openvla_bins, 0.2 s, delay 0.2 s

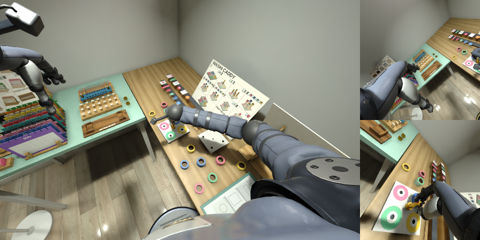R -44 7 806, 12 57 82, -35 -75 57, 7, tips 14 34 124, 24 56 125, 6 57 125, -10 43 56, -22 41 51. L -307 -66 346, 0 62 79, 34 74 -58, 96, tips 15 12 123, 21 -106 124, 4 -106 125, -13 -107 122, -28 -104 102. Base. Head -20 52. Camera 728, 0 -61 -79

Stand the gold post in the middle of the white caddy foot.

128 128 128 128 128 128 32 128 125 128 128 130 128 128 131 128 128 128 128 128 128 128 128 128 128 128 128 128 255 128 128 128 128 128 128 128 128 128 128 128 128 128 128 128 128 128 128 128 128
